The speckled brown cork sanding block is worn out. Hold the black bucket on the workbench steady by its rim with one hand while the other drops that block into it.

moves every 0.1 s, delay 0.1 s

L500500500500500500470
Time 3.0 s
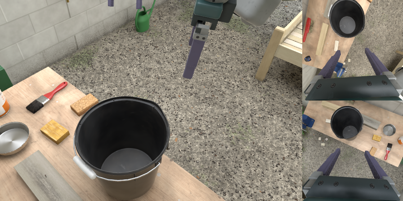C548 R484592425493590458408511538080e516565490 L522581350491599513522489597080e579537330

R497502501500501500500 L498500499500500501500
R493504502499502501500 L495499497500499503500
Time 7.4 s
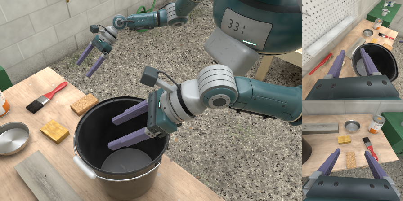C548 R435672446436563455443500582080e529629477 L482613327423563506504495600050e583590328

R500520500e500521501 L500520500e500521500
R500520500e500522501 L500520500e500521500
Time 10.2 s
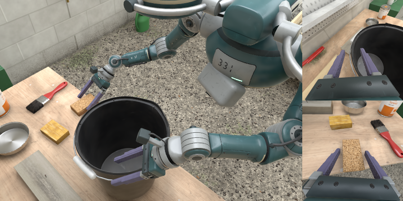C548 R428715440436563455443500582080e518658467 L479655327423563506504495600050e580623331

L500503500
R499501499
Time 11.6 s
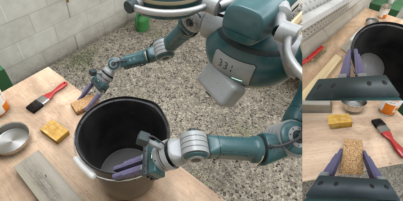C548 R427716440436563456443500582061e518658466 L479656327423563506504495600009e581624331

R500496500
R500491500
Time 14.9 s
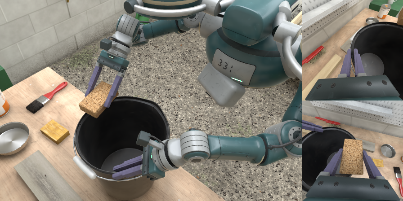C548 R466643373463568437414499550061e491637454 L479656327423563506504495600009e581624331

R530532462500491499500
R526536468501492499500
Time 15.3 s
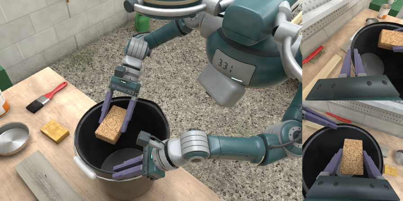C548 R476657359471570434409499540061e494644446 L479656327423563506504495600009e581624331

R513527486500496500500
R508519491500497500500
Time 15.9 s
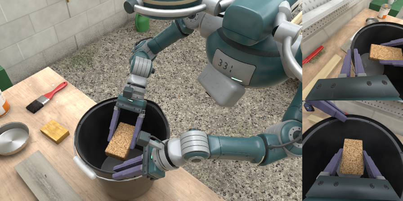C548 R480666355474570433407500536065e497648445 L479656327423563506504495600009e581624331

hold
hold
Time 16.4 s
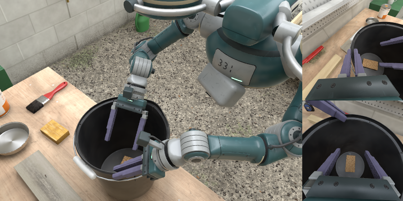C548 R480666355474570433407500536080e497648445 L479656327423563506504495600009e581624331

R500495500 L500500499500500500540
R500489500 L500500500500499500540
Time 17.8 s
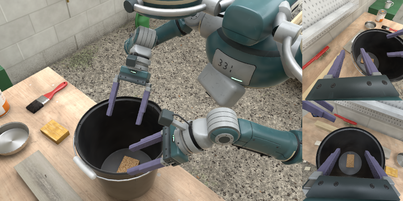C548 R484644364474569433407500536080e491640445 L493636326422563505503496600050e593616322

R503496506 L517493499
L508498500
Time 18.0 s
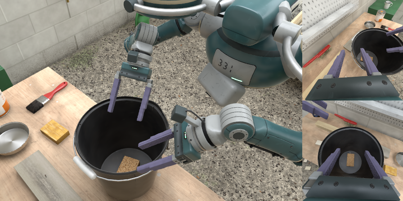C548 R484643365474569433407500536080e491639445 L497634326422563505503496600050e596616321

hold
hold
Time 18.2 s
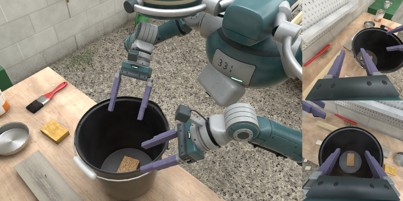C548 R484643365474569433407500536080e491639445 L498634326422563506504495600050e596616320

hold
hold
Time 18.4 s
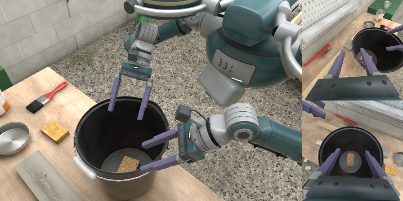C548 R484643365474570433407500536080e491639445 L498634326423563506504495600050e596616320

hold
hold
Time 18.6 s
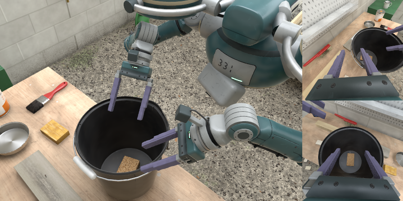C548 R484643365474570433407500536080e491639445 L498634326423563506504495600050e596616320

hold
hold
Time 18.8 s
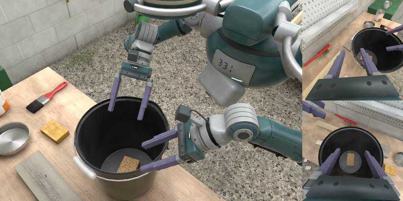C548 R484643365474570433407500536080e491639445 L498634326423563506504495600050e596616320

hold
hold
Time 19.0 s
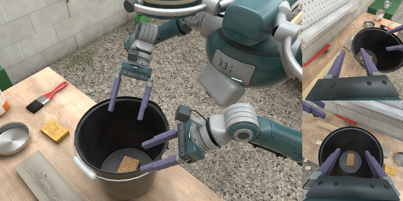C548 R484643365474570433407500536080e491639445 L498634326423563506504495600050e596616321

done
